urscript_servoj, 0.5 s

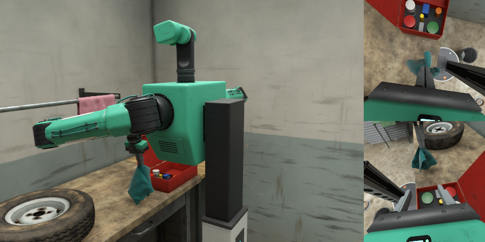R joints 63 90 -95 128 -52 42 -86, 347 -274 204, 0 79 -62, 100 0 0, 70. L joints 78 18 -96 125 -110 73 18, 361 -60 208, 0 -27 -96, -100 -1 1, 2. Torso joints 829. Base. Camera -548 971 656, 53 -83 -17, -84 -54 -2
servoj([1.0924, 1.5642, -1.6617, 2.2322, -0.8997, 0.7254, -1.5001]) # right
rq_move(92) # right
servoj([1.3581, 0.3223, -1.6804, 2.1729, -1.9199, 1.2760, 0.3200]) # left
rq_move(251) # left
set_torso([0.829])
set_base([0.000, 0.000, 0.0000])

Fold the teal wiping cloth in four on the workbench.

servoj([1.3574, 0.3224, -1.6807, 2.1725, -1.9203, 1.2751, 0.3189]) # left
set_base([0.000, 0.000, 0.0003])
